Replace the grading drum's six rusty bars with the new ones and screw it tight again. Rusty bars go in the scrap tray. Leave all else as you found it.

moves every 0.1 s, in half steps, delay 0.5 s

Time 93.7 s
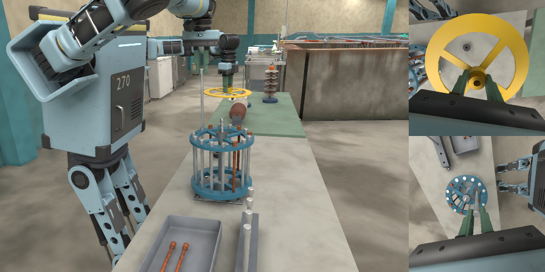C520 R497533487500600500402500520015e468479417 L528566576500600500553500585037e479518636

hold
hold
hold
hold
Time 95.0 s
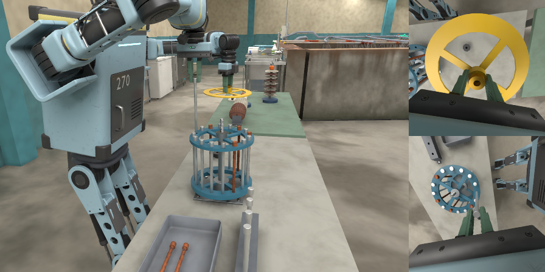C520 R493542498500600500402500520015e472482424 L528566576500600500553500585037e479518636

hold
R500516500
R500538500e506512501
R498568499e512526502
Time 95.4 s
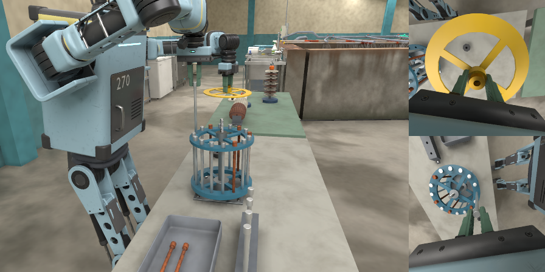C520 R492545498500600500402500520015e473483424 L528566576500600500553500585037e479518636

R500590500e518542505
R500604500e521550507
R500606500e520552509
R498600499e518552509
R498582499e512544511
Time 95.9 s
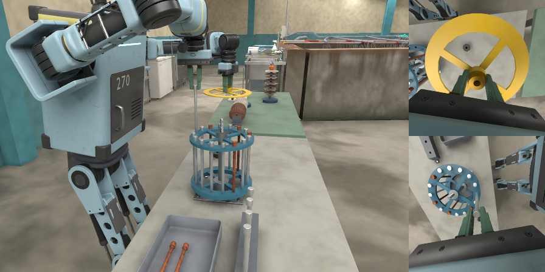C520 R493549498500600500402500520015e473485424 L528566576500600500553500585037e479518636

R498560499
R500540500
R500526500
R500520500
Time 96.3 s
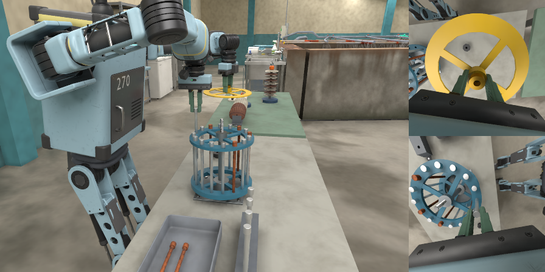C520 R493572498500600500402500520015e478496426 L528566576500600500553500585037e480519636

R500510500
R498502499
hold
hold
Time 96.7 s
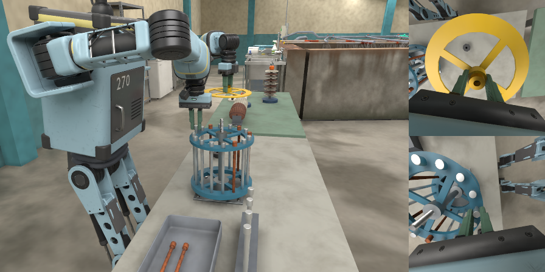C520 R492586498500600500402500520015e480504427 L528566576500600500553500585037e479518636

R500500500500500500513
hold
hold
hold
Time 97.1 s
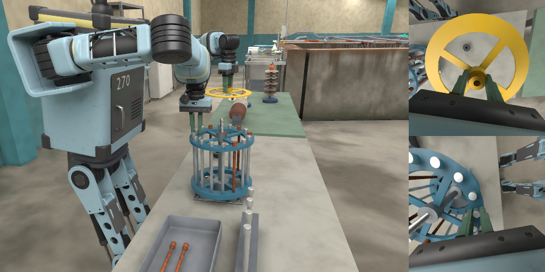C520 R493589498500600500402500520015e480505428 L528566576500600500553500585037e479518636

R498496499
R500482500
R502466501
R506456506
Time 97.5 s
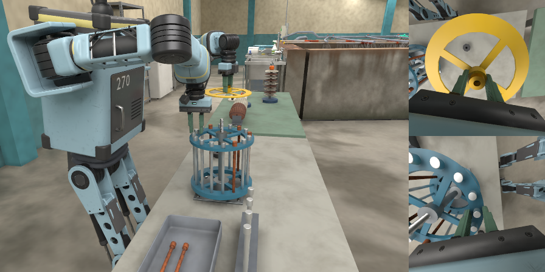C520 R493589498500600500402500520028e480505428 L528566576500600500553500585037e479518636

R515454515
R537468536e507486538
R555488554499500502500e513502561
R555506554
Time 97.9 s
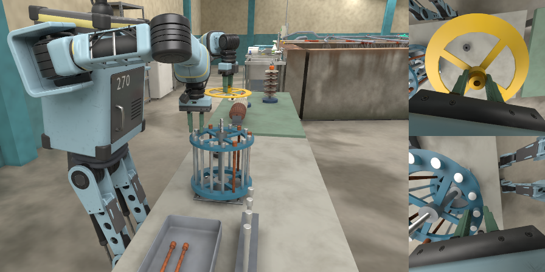C520 R493587498500600500402500520028e480504427 L528566576500600500553500585037e479518636

R543520543
R523540521
R509548505
R503538499
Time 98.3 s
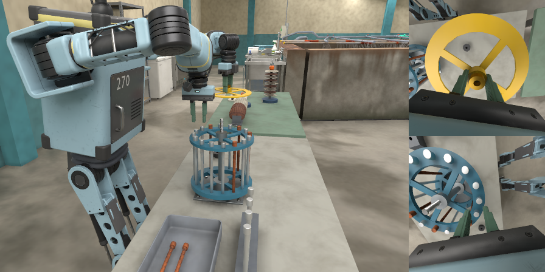C520 R497579502500600500402500520028e480500431 L528566576500600500553500585037e479518636

R500522500
R500510500
hold
hold
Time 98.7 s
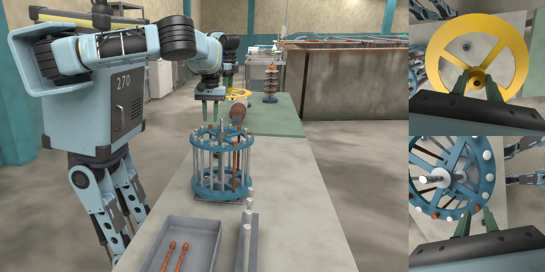C520 R506583511499600499402499520028e483506442 L528566576500600500553500585037e479518636

R498500499500500500472
hold
hold
hold
